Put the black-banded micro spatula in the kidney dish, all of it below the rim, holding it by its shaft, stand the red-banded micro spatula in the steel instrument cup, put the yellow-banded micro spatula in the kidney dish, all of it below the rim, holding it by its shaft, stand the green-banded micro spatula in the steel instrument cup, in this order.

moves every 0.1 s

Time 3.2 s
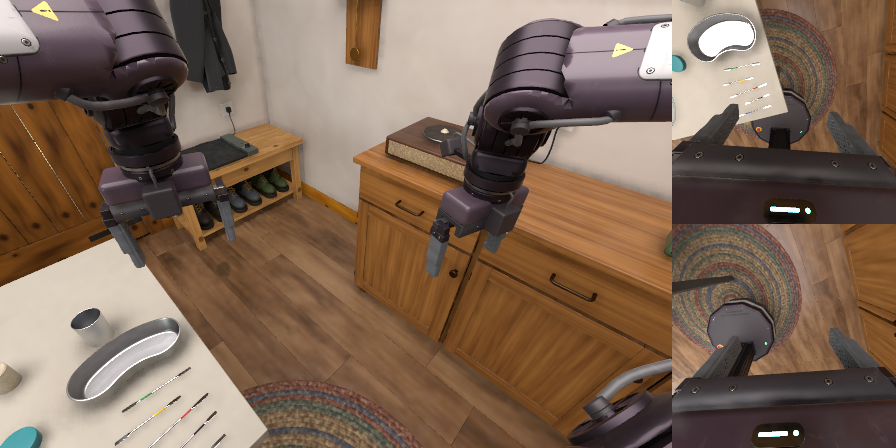C539 R551591338500600500590500543110e598508280 L448580332500600500591500542110e426506257

L488521490498510502500
L482534484497517502500e482510502
L478545477496523502500e474515502
L477553470495529502500e470518500
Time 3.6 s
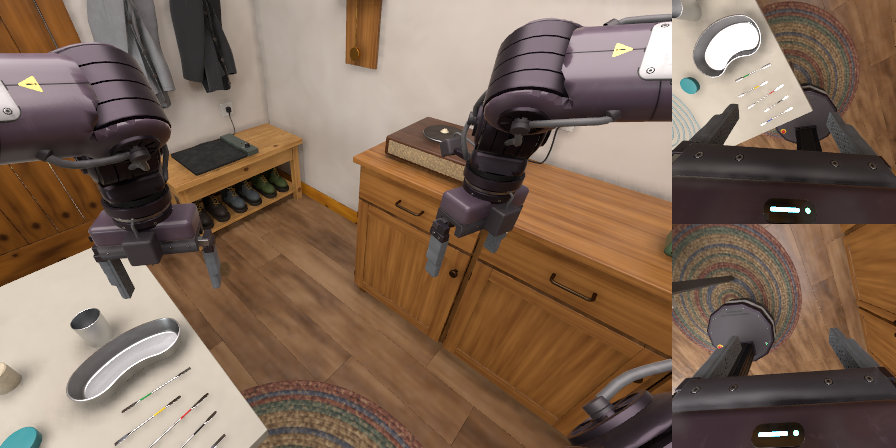C539 R551591338500600500590500543110e598508280 L440597324495600495599505513110e418510257

L479557464495533502500e468520498
L485556460496534500500e468522496
L491552458496533499500e470523494
L495546458497531498500e473522493
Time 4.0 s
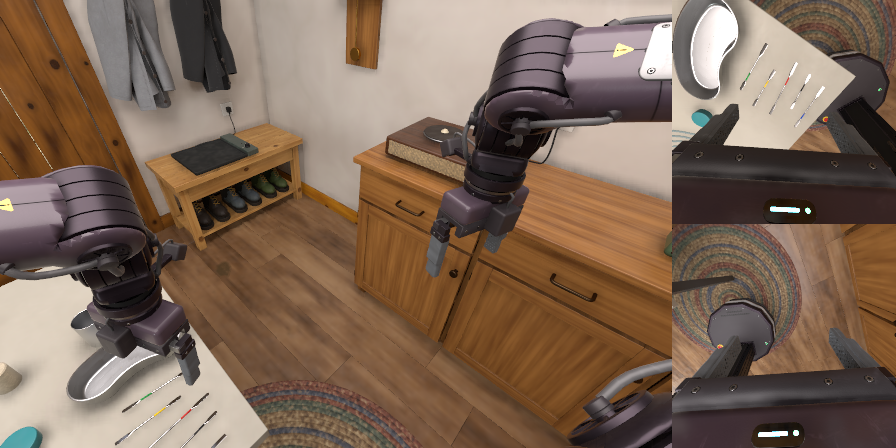C539 R551591338500600500590500543110e599508280 L434620307492599492593504462110e404520255

L499537463498527497500e477519492
L501527470499521497500e483515493
L502517480499514498500e490510496
L501508490
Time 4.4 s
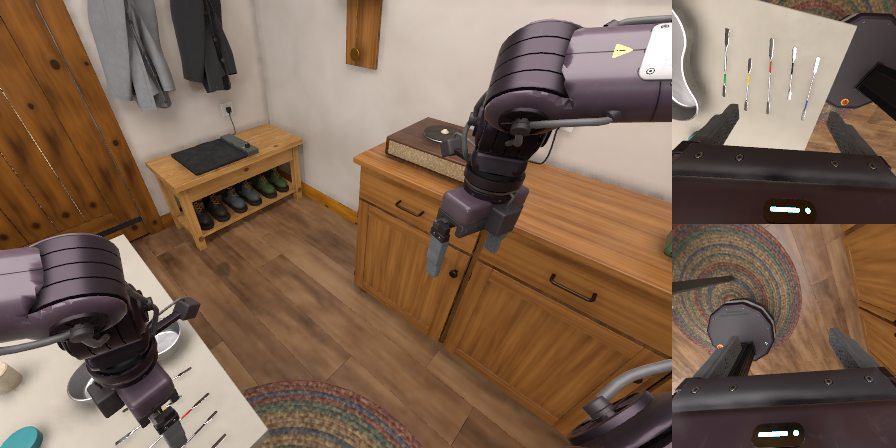C539 R551591338500600500590500543110e599508281 L435631296493599492578500438110e396527253

L500503496500502500500
hold
hold
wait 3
L499501498
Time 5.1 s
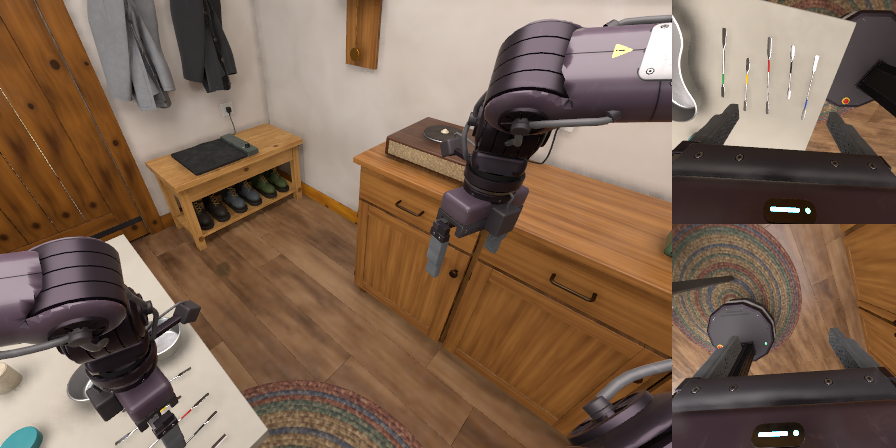C539 R551591338500600500590500543110e599508280 L434631296493599492578500437110e395528252

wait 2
L500501499
hold
L503502500502499498460
L509505502505498496460
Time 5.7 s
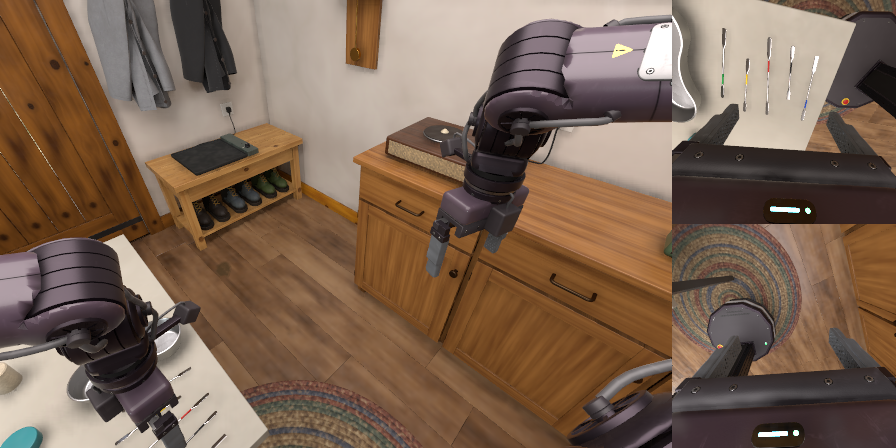C539 R551591338500600500590500543110e599508280 L435631296494600493578500438110e394528252

L511510503506498495460
L508516502505499496500
L504521501503500498460
L501523500501500499460
